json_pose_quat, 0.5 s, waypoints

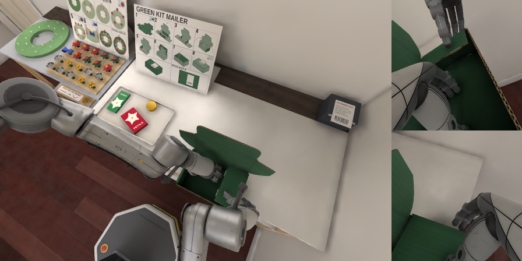R 509 -355 79, 37 39 -84, 0 -91 -42, 55, tips 12 13 134, 25 83 135, 7 84 135, -11 84 131. L 537 -216 18, 1 0 -100, -24 97 0, 64, tips 12 -11 134, 24 -92 135, 6 -91 135, -11 -92 131. Base. Camera 427 -275 728, 34 23 -91, 47 -88 -4
{"right": {"position": [0.509, -0.355, 0.079], "rotation": [0.212, -0.959, 0.043, -0.182], "gripper": 0.055, "thumb": [0.012, 0.013, 0.134], "index": [0.025, 0.083, 0.135], "middle": [0.007, 0.084, 0.135], "ring": [-0.011, 0.084, 0.131]}, "left": {"position": [0.537, -0.216, 0.018], "rotation": [0.003, -0.122, 0.992, -0.002], "gripper": 0.064, "thumb": [0.012, -0.011, 0.134], "index": [0.024, -0.092, 0.135], "middle": [0.006, -0.091, 0.135], "ring": [-0.011, -0.092, 0.131]}, "base": [0.000, 0.000, 0.000]}

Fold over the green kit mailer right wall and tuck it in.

{"right": {"position": [0.517, -0.352, 0.063], "rotation": [0.074, -0.981, 0.002, -0.181], "gripper": 0.039, "thumb": [0.013, 0.026, 0.133], "index": [0.025, 0.076, 0.135], "middle": [0.007, 0.078, 0.135], "ring": [-0.011, 0.081, 0.131]}, "left": {"position": [0.536, -0.216, 0.010], "rotation": [0.000, -0.124, 0.992, -0.008], "gripper": 0.066, "thumb": [0.012, -0.012, 0.135], "middle": [0.006, -0.096, 0.136]}}
